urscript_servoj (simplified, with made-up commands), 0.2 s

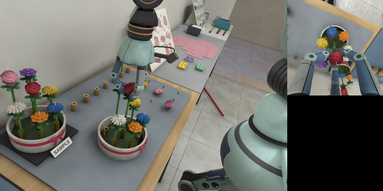R joints -28 12 109 -2 51 -50, 369 211 209, -3 3 -100, 19 98 3, 21, tips 0 -17 147, 17 10 147, -15 9 146. Torso joints 249. Base. Camera 186 638 512, 26 -79 -55, -89 -42 18
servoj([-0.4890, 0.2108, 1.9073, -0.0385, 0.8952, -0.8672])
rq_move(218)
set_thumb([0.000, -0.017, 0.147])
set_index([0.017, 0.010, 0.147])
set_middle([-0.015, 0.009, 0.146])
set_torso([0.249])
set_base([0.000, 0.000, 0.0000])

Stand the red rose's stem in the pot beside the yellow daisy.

servoj([-0.4840, 0.2246, 1.9028, -0.0264, 0.8921, -0.8795])
rq_move(245)
set_thumb([0.000, -0.011, 0.145])
set_index([0.011, 0.004, 0.144])
set_middle([-0.012, 0.007, 0.144])
